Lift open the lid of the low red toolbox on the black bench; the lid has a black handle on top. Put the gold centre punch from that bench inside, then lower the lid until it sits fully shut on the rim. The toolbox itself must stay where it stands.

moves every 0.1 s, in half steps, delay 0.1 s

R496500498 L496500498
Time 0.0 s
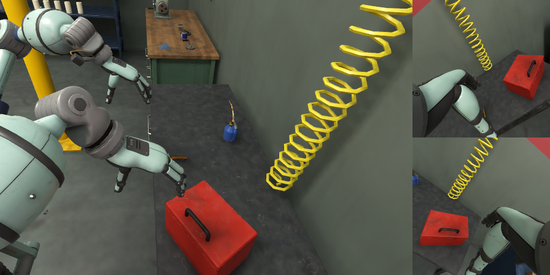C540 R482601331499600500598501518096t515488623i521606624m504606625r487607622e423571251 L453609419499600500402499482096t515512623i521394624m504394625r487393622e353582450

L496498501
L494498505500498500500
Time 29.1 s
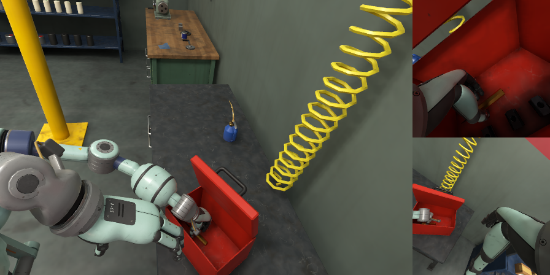C540 R483601300499600500598501518096t515488623i521606624m504606625r487607622e417578226 L516724375486598489424482438034t515476624i520424625m504429625r487430622e428653400

L476414484i500506500
L472402480e507458499
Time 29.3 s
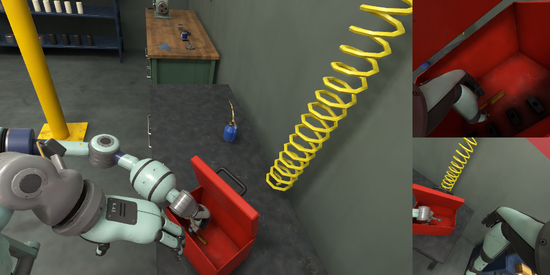C540 R483601301499600500598501518096t515488623i521606624m504606625r487607622e417578226 L515716374486598489424482438034t515476624i520425626m504429625r487430622e427650404

L470396478e506452498
L473392478e506452492
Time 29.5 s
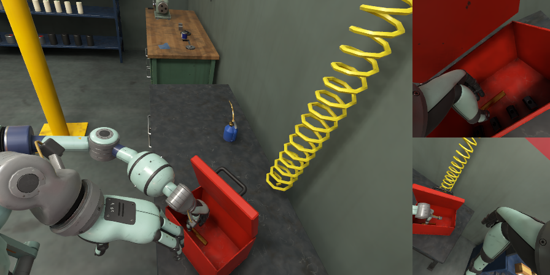C540 R483600300499600500598501518096t515488623i521606624m504606625r487607622e417578226 L512706372487598489424482438031t515476624i520430625m504430626r487430622e427645407

L474396480500500500500e508456488
L479394479e510454484
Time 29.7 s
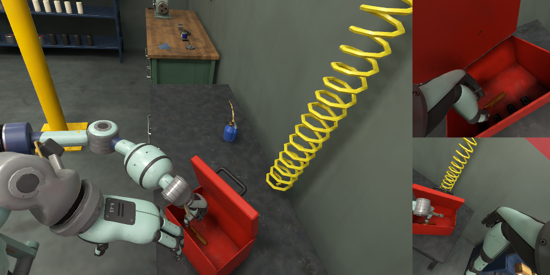C540 R483600300499600500598501518096t515488623i521606624m504606625r487607622e417578226 L510694370487598489424483438031t515476624i520430625m504430626r487430622e427639409

L482394479500500497500e506456479
L486388478499500490500e507450478
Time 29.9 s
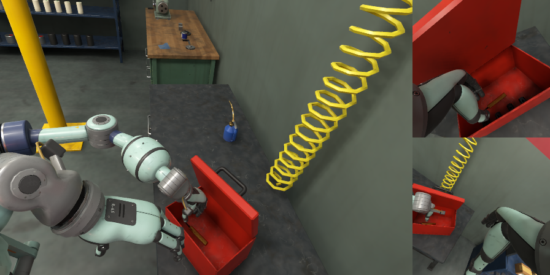C540 R483601300499600500598501518096t515488623i521606624m504606625r487607622e417578226 L508683368487599489424483438031t515476624i520430625m504431626r487430622e427634410

L489392478499500487500
L492392478501500486500
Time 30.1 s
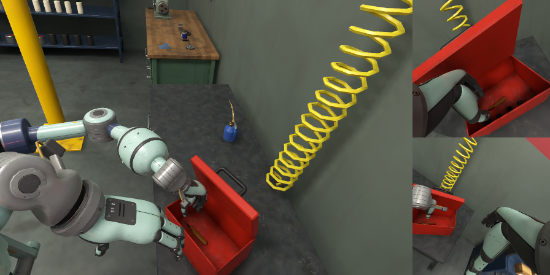C540 R483601300499600500598501518096t515488623i521606624m504606625r487607622e417579227 L508671365492599489423487438031t515476624i520430625m504431626r487430622e427627410

L493390477500500484500
L492394478500500484500
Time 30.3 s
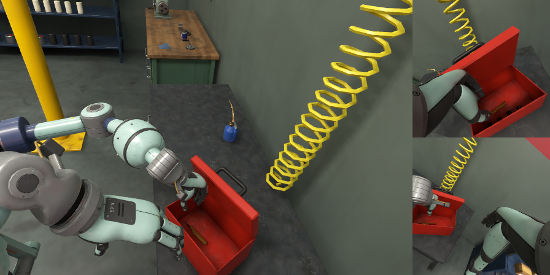C540 R483600300499600500598501518096t515488623i521606624m504606625r487607622e417579227 L508659363497599489422491438031t515476624i520430625m504431626r487430622e427622409

L493394480498500486500e501452470
L498392483498500486500
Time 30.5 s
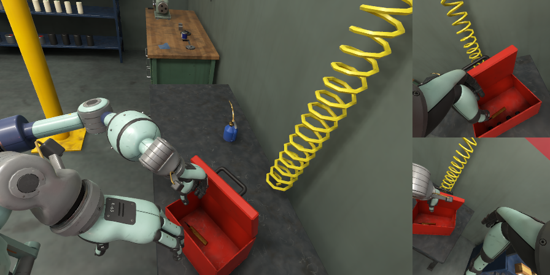C540 R483600300499600500598501518096t515488623i521606624m504606625r487607622e417579227 L507648361503599489422495438031t515476624i520430625m504431626r487430622e426617408

L509394492500498484500
L530420516501500486500
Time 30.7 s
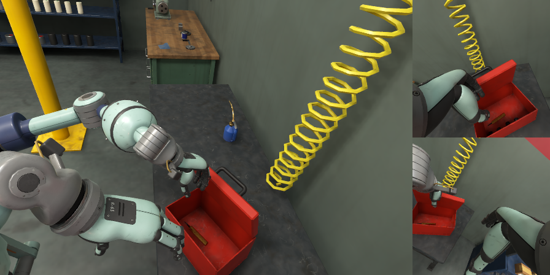C540 R483600300499600500598501518096t515488623i521606624m504606625r487607622e417578227 L508636359509599488422499437031t515476624i520430625m504431626r487430622e425610407

L555444539501500486500
L571470560500500484500
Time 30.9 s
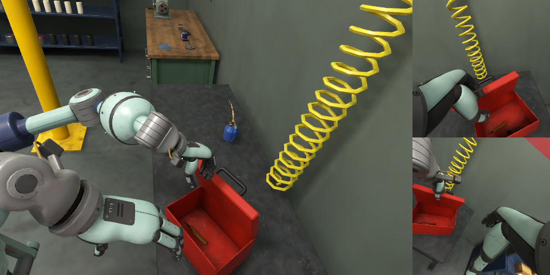C540 R483600300499600501598501518096t515488623i521606624m504606625r487607622e417578226 L513629361513598489422503437031t515476624i520430625m504431626r487430622e425607404

L575492567500500484500
L569518567498500486500
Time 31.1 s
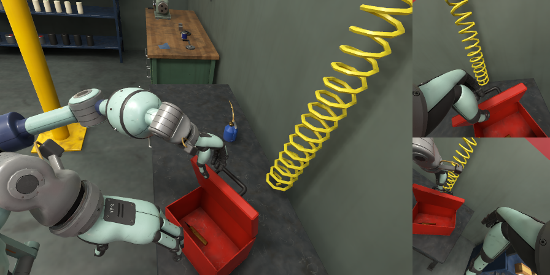C540 R483600300499600500598501518096t515488623i521606624m504606625r487607622e417578226 L522626368519598488422507437031t515476624i520430625m504431626r487430622e425606403

L560538559498500489500
L541562544495500497500
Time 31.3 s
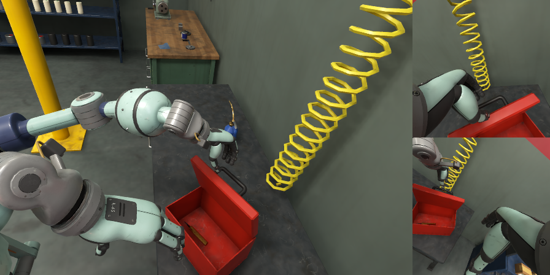C540 R483601301499600500598501518096t515488623i521606624m504606625r487607622e417578226 L530628375523597487423510437031t515476624i520430625m504431626r487430622e426608402

L522574526492500507500
L512574516492500509500
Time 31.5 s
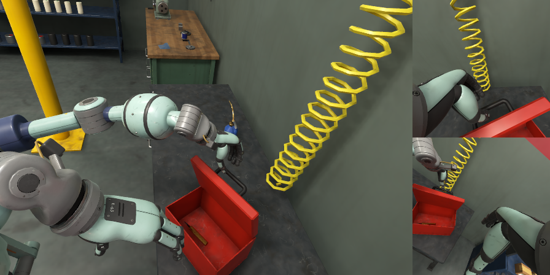C540 R483600300499600500598501518096t515488623i521606624m504606625r487607622e417578226 L535635379522596485423508437031t515476624i520430625m504431626r487430622e427612402

L506566510494500505500
L501552507497500503500
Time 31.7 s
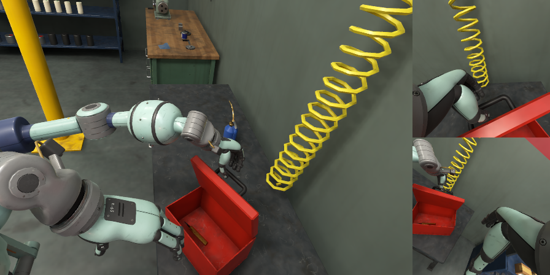C540 R483600300499600500598501518096t515488623i521606624m504606625r487607622e417578226 L537643381519597483423504437031t515476624i520430625m504431626r487430622e428616400

L495536507
L490518504
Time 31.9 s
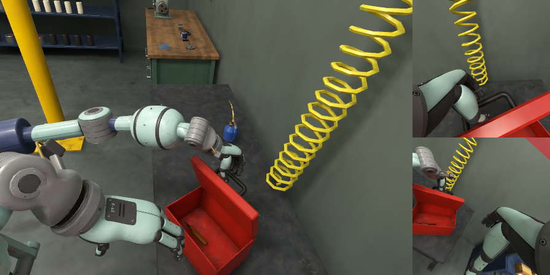C540 R483601300499600500598501518096t515488623i521606624m504606625r487607622e417578226 L538648381518597482423503437031t515476624i520430625m504431626r487430622e429619400

L487506501
hold
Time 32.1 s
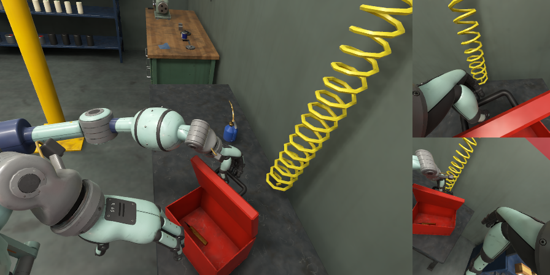C540 R483600300499600500598501518096t515488623i521606624m504606625r487607622e417578226 L538650382518597482423503437031t515476624i520430625m504431626r487430622e429620400

hold
Lt500499500i501502500m500502500r500502500
Lt500496500i501505500m500505500r500505500
Lm500505500r500505500
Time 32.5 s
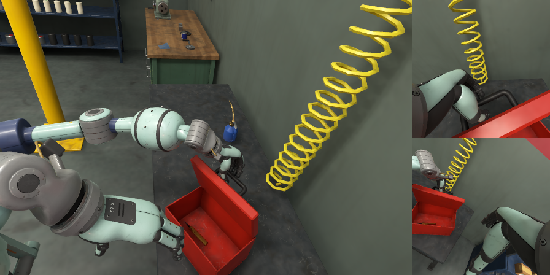C540 R483600300499600500598501518096t515488623i521606624m504606625r487607622e417578226 L538650382518597482423503437030t515475624i521430625m504431626r487430622e429620400

L489498499t500495500i500505500m500506500r500505500
Lt500496500i500505500m500506500r500505500
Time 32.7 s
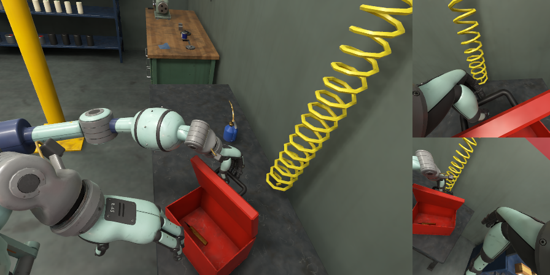C540 R483600300499600500598501518096t515488623i521606624m504606625r487607622e417578226 L538650382518597482423503437023t515473624i521434625m504435626r487434622e429620400

Lt500496500i500505500m500506500r500505500
Lt500496500i500505500m500506500r500505500
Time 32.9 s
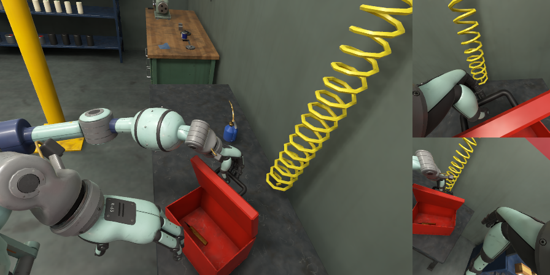C540 R483600300499600500598501518096t515488623i521606624m504606625r487607622e417578226 L538650382518597482423503437018t515470624i521437625m504438626r487437622e429620400

Lt500496500i500505500r500505500
Lt500496500i500505500
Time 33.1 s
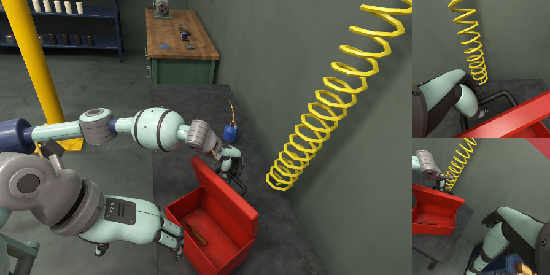C540 R483600300499600500598501518096t515488623i521606624m504606625r487607622e417578226 L538650382518597482423503437012t515468624i521440625m504442626r487440622e429620400

Lt500496500
Lt500496499i499502499m500502499r500504500
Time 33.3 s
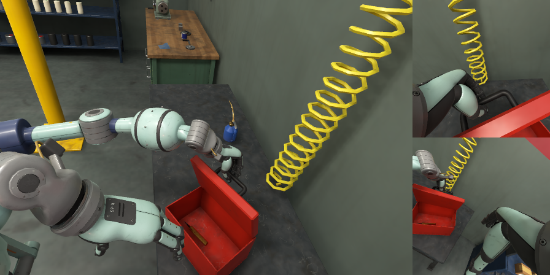C540 R483600300499600500598501518096t515488623i521606624m504606625r487607622e417578226 L538650382518597482423503437008t515466624i521443626m504444626r487443622e429620400

Lt501490496i499505497m500504498r500505500
L486500496t501486495i499507497m500505498e505498466
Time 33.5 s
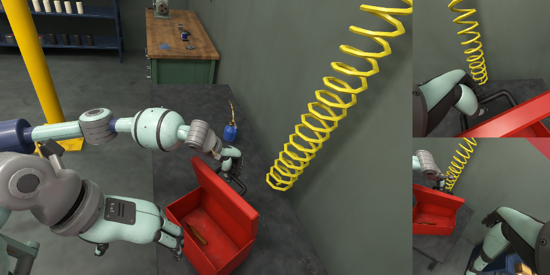C540 R483600300499600500598501518096t515488623i521606624m504606625r487607622e417578226 L538650382518597482423503437006t515465625i521444626m504444625r487444622e429620400

L473504484499500498500t501486494i500507497e501502492
L457504472t501488496i500508497m500502499
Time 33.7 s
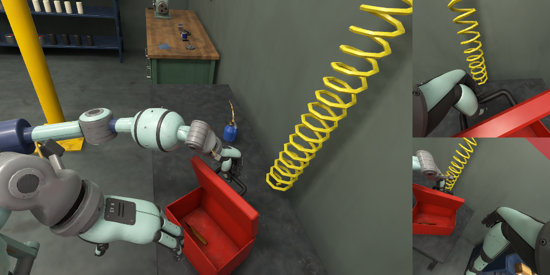C540 R483600300499600500598501518096t515488623i521606624m504606625r487607622e417578226 L538650381518597482423503437001t515462623i521445624m504447624r487448622e429620400

L446514459i499511496m500502499
L443520456500500500500i499512495
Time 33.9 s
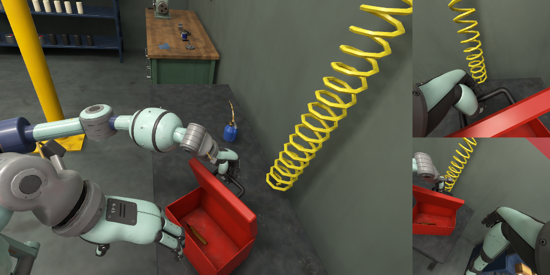C540 R483601300499600500598501518096t515488623i521606624m504606625r487607622e417579226 L535651379519597482423503437000t516458622i521444625m504449624r487448622e428620405

L442532452t501491497i499513495m500502499r500502500
L442544452
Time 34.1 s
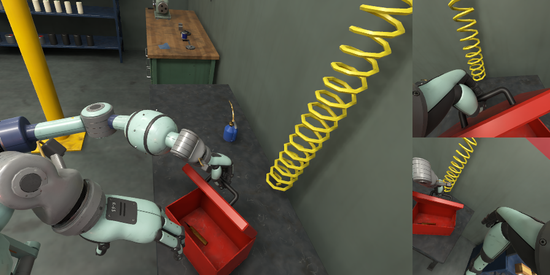C540 R483600301499600500598501518096t515488623i521606624m504606625r487607622e417579227 L529654374519596482423503436000t515457622i520445624m504449623r487448622e427621409

L446554454i500511496
L453562459t502489495i500509497e506534492
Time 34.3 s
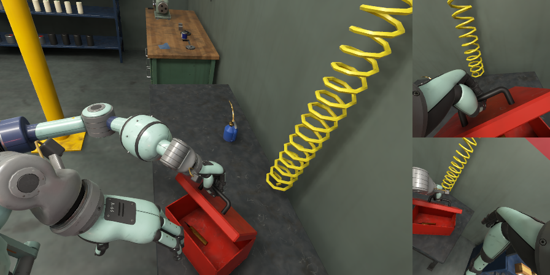C540 R483600300499600500598501518096t515488623i521606624m504606625r487607622e417579227 L524658369519597482423504436000t515457622i520447624m504449623r487450622e426624412

Re514500517 L460564466500500500500t502490496i500507498e506534492
L464562471t501492497i499506498m500502500e508536488
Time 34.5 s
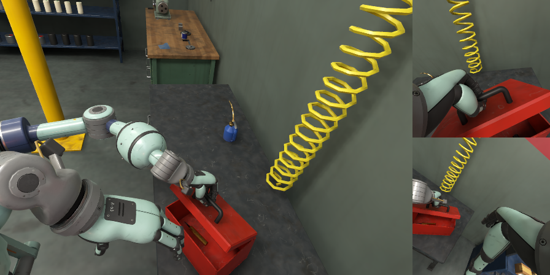C540 R483600301499600500598501518096t515488623i521606624m504606625r487607622e417579227 L519665365519596482423503436000t515456622i521447624m504450623r487450622e426627413

L472554477t500507503i500497501m500495502r500496500
L477556483r500495500
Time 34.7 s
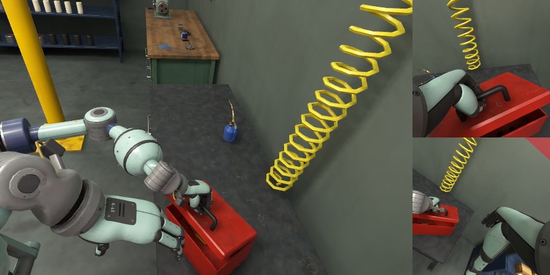C540 R483600300499600501598501518096t515488623i521606624m504606625r487607622e417578227 L516672362520596482423504436000t515456621i521447625m504449623r487450622e426630414

L484544488i500497501r500495500
L486536491t500502501r500494500
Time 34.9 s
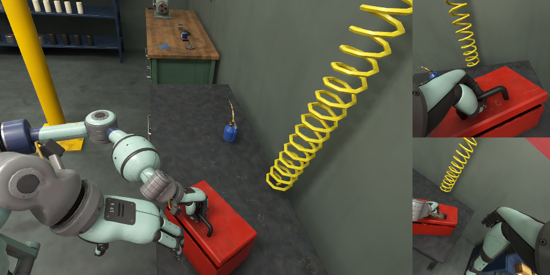C540 R483601300499600500598501518096t515488623i521606624m504606625r487607622e417578227 L513678360519596482423504436000t515460623i521445625m504446625r487447622e426633414

L492520497r500495500
hold
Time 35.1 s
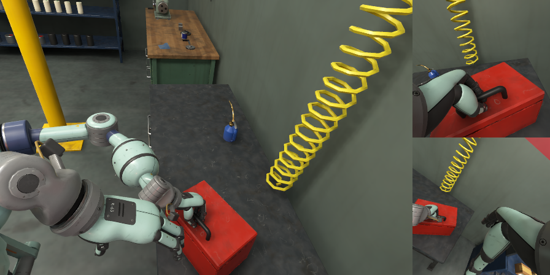C540 R483600300499600500598501518096t515488623i521606624m504606625r487607622e417578227 L512682359519596482423503436003t515462624i521444625m504445625r487444622e426636414

hold
L496504498
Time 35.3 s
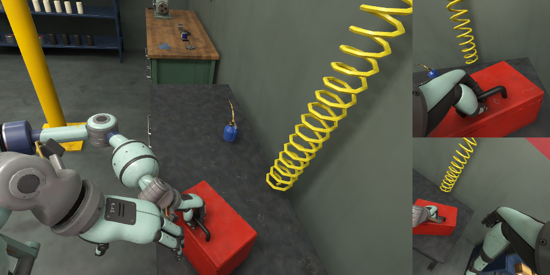C540 R483600300499600500598501518096t515488623i521606624m504606625r487607622e417578227 L512683359519597482423504436003t515462624i521444626m504445625r488442621e426636414

L497510500
Lr500500501
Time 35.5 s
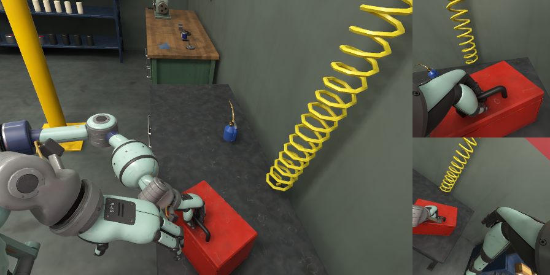C540 R483600300499600500598501518096t515488623i521606624m504606625r487607622e417578227 L512683359519596482423504436003t515462624i521444626m504445625r488442621e426636414

Lr500500501
Lm500499501
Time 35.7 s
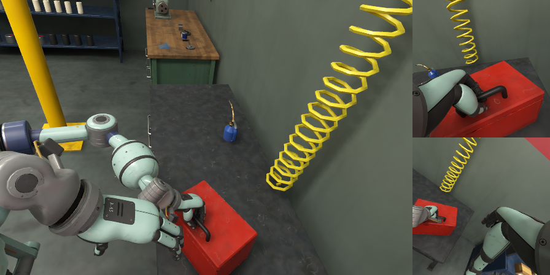C540 R483600300499600500598501518096t515488623i521606624m504606625r487607622e417578227 L512683359519597482423504436003t515462624i521444626m504445625r488443621e426636414

hold
Lt500502500i500499500m500497501r500498501
L495504497t500505500i500495500m500492501r499494501
L495498497t500508500i500492500m500487501r500491501
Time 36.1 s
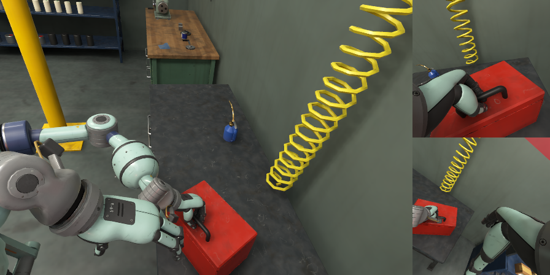C540 R483600300499600500598501518096t515488623i521606624m504606625r487607622e417578227 L512683359519597483423504436003t515462624i521444626m504445625r488443621e426636414

L496494498t500511500i500490500m500484500r500489501
L497490500t500511500i500489500m500483499r500487501
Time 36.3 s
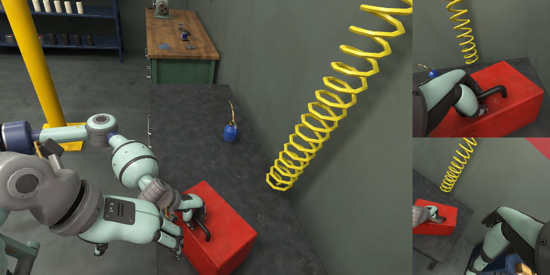C540 R483600300499600500598501518096t515488623i521606624m504606625r487607622e417578227 L512683359519597482423504436012t515466624i521440625m504439625r488439621e426636414

L497484500t500512500i500489500m500490500r500487500
L494476500t500512500i500489500m500493500r500489500
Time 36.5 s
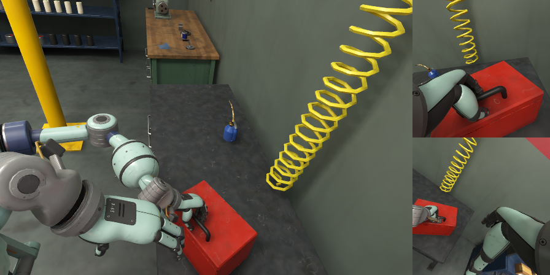C540 R483601300499600500598501518096t515488623i521606624m504606625r487607622e417578227 L512682359519597482423503436028t515473625i521433625m504428625r488431622e426636414

L494464500t500512500i500489500m500494501r500491500
L495450497i500492500r500494500e505478485
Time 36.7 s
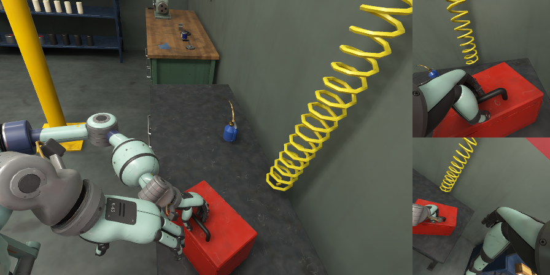C540 R483600300499600500598501518096t515488623i521606624m504606625r487607622e417578227 L512680359519597482423503436041t515480625i521426626m504423625r488423622e426635414

L493436495e507470481
L489426494e505466482
